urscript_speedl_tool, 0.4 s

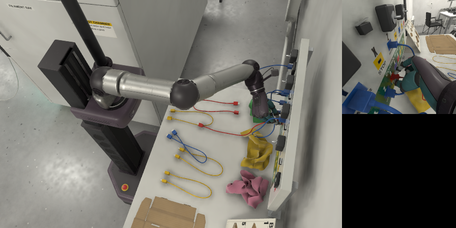R 280 1066 569, 64 71 -29, -39 -3 -92, 3, tips 15 34 124, 24 60 126, 7 45 63, -10 43 56, -22 42 51. Base. Camera 1276, -12 85 51, 99 14 0

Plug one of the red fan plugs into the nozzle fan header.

speedl(in_tool([-0.005, 0.001, -0.005, 0.02, 0.00, -0.02]), a=5)
rq_move(255)
set_thumb([0.010, 0.002, -0.002])
set_index([0.001, -0.005, -0.003])
set_middle([0.000, 0.000, 0.000])
set_ring([0.000, 0.000, 0.000])
set_little([0.000, 0.000, 0.000])
set_base([0.000, 0.000, 0.000])
